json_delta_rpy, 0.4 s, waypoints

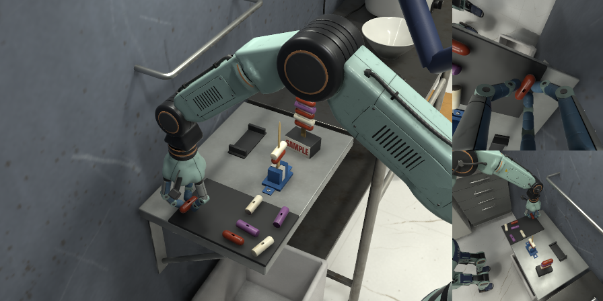R 578 62 851, 4 1 -100, 100 2 4, 17, tips 0 -21 147, 12 9 145, -11 8 145. Base. Camera -53 632 1718, 50 -57 -65, -77 -64 -4

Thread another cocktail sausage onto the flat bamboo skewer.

{"arm": {"position": {"x": -23.5, "y": -55.6, "z": 71.3}, "rotation": {"roll": 0.2, "pitch": -0.9, "yaw": 0.5}, "grip": 0.02, "thumb": {"thumb_x": 0.0, "thumb_y": 5.8, "thumb_z": -1.9}, "index": {"index_x": -2.5, "index_y": -3.1, "index_z": -1.6}, "middle": {"middle_x": 2.9, "middle_y": -3.7, "middle_z": -1.7}}, "base": {"forward": -0.1, "left": 0.0, "turn_left": 0.0}}
